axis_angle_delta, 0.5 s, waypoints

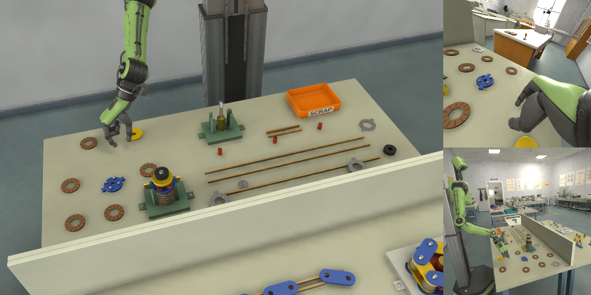R 417 -507 841, 28 9 -96, 22 -98 -3, 16, tips 15 25 124, 15 69 126, 6 43 74, -10 40 66. Base. Camera 1375 -412 1749, -67 16 -72, 24 97 -1

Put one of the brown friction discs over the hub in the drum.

position: -1.5 -7.2 1.0; rotation: -0.17 -0.24 -0.95 10.1; thumb: 0.0 0.0 0.0; index: 0.0 0.0 0.0; middle: 0.0 0.0 0.0; ring: 0.0 0.0 -0.1
base: 0.0 0.0 0.0
